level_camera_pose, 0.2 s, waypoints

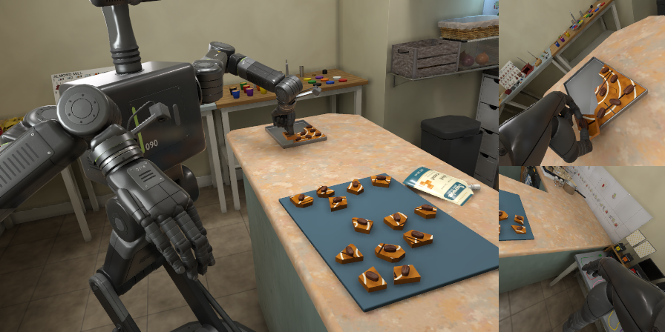R -139 326 447, 0 100 0, 79 0 -61, 96, tips 15 -12 123, 21 106 124, 4 106 125, -13 107 122, -28 104 102. L 97 496 1323, 1 100 -1, 17 -1 -99, 11, tips 18 -28 108, 18 -63 109, 6 -45 63, -10 -42 56, -22 -42 51. Base. Camera 1458, -4 42 91, 99 10 0
R465581362500600500579500439096t500500500i500500500m500500500r500500500l500500500 L524624581501600499517499401011t500500500i500500500m500500500r500500500l500500500 B500500500

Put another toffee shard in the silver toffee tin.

L520627586500600500525500403000t500492496i502510495m500500501l501500500
